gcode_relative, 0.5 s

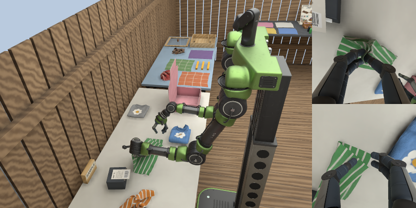R 549 -191 83, 14 0 -99, -88 -47 -12, 32, tips 0 -25 145, 12 24 147, -12 24 147. L 636 104 127, 18 -26 -95, 31 -90 31, 0, tips 0 5 145, 12 -5 147, -12 -2 146. Base. Camera 152 1161 1299, 24 -79 -56, -97 -24 -7

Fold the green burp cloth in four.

T1 G91 G1 X0.0 Y0.0 Z0.0 A0.0 B0.0 C0.0 S32.0
T2 G91 G1 X20.2 Y-5.9 Z-4.3 A1.9 B-1.1 C5.2 S0.0
